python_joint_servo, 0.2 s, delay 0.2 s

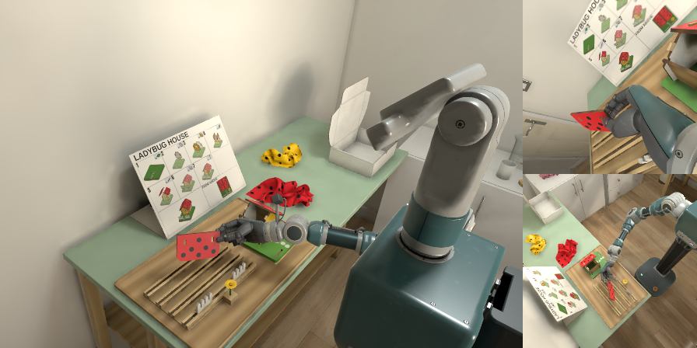R joints 6 41 -22 101 59 -19 77, 573 -134 131, 38 91 -17, 86 -42 -29, 0, tips 15 41 123, 23 57 124, 6 56 124, -10 43 56, -22 42 51. Torso joints 790. Base. Camera -3 489 903, 49 -68 -54, -78 -62 7
arm.servo_j([0.098, 0.711, -0.383, 1.758, 1.029, -0.327, 1.347])
arm.gripper.move(0.000)
arm.move_thumb(0.015, 0.041, 0.123)
arm.move_index(0.023, 0.057, 0.124)
arm.move_middle(0.006, 0.056, 0.124)
arm.move_ring(-0.010, 0.043, 0.056)
arm.move_little(-0.022, 0.042, 0.051)
torso.move(0.790)
base.move(0.000, 0.000, 0.000)

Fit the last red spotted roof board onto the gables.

arm.servo_j([-0.091, 0.506, -0.061, 1.912, 0.689, -0.576, 1.678])
arm.move_thumb(0.018, 0.064, 0.112)
arm.move_index(0.021, 0.046, 0.119)
arm.move_middle(0.005, 0.043, 0.118)
arm.move_little(-0.021, 0.042, 0.051)
